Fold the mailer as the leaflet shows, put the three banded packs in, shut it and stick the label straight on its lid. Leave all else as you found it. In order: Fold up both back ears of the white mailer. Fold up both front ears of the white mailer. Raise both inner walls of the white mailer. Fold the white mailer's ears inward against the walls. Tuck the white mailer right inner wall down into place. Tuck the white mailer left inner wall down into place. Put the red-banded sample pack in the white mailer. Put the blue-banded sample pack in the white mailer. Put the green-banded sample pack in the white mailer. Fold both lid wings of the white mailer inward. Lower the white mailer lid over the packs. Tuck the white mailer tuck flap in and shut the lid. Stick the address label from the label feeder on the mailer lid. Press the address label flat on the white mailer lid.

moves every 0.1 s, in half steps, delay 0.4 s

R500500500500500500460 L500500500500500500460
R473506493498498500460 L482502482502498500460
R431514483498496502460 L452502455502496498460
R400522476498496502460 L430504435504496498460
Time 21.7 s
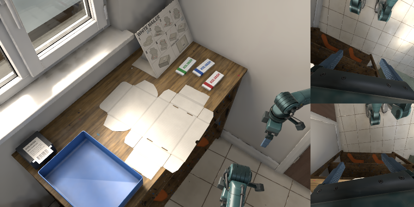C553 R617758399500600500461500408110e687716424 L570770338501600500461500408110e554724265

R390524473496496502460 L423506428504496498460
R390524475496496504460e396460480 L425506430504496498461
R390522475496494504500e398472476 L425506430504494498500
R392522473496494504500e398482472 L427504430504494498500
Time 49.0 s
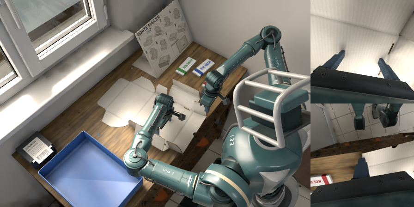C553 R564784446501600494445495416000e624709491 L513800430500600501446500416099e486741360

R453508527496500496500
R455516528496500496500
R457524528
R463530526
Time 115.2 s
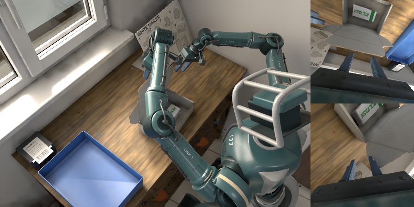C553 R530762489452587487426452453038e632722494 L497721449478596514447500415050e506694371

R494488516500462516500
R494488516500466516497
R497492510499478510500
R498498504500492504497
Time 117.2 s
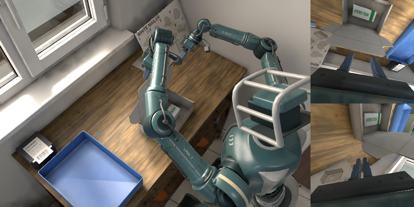C553 R527756496446573458472438427007e628729495 L497721449478597514447500415050e506694371

L502532498
L504522498
L504512498
hold
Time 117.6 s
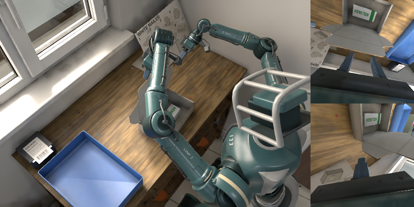C553 R527757496446573458472438427000e628728495 L497722449478596514447500415050e505694371

L500502500
hold
hold
hold
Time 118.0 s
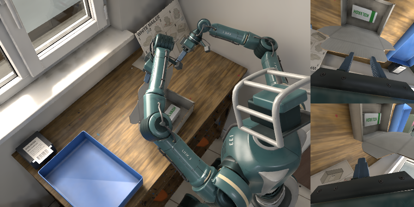C553 R527756496446573458472438427000e628727495 L497727449478596514447500415050e503695369

L500504500
L500506500
hold
L498506502498498500500
hold
L500506500
hold
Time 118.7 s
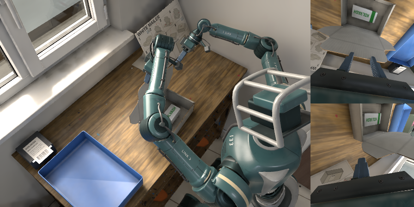C553 R527756496446573458472438427000e628727495 L498727449478596514447500415050e503695369

L500506500
L500506500
L511508493
R498500500 L523508486
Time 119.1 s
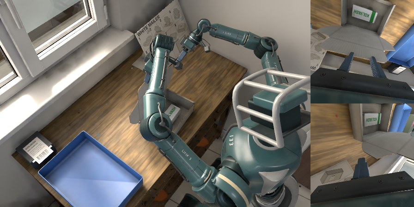C553 R527756496446573458472438427000e628728495 L497727449478596514448500415050e503695369

L528512483
R496500498 L530514483
L530518483
L530522483
R498502500 L532532481
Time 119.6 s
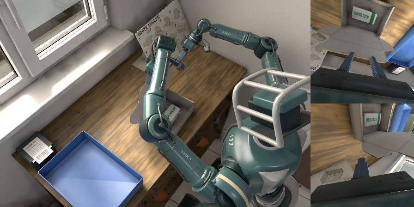C553 R527756496446573458472438427000e628727495 L500727447477596514448500415050e502695368

L534542481
R496502500 L532558483e487510491
L525570488e486516495
R496504502 L517570494e486520499
